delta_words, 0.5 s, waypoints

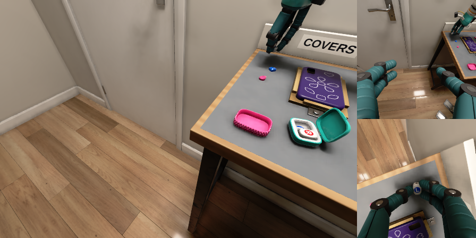R 253 148 427, -1 98 17, 78 -10 62, 9, tips 0 -13 146, 12 13 147, -12 13 147. L -235 -56 307, 51 64 58, 75 -1 -66, 74, tips 0 46 146, 12 -45 147, -12 -45 147. Base. Head -6 45. Camera 192, 0 70 71, 100 0 0

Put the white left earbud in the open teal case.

R right 2 up 55 near 2 tipaway 30 cw 22 tipleft 10 close 9t500509497i500492497m500494498 L right 0 open 1t500500500i500500500m500500500 B500500500 E501500
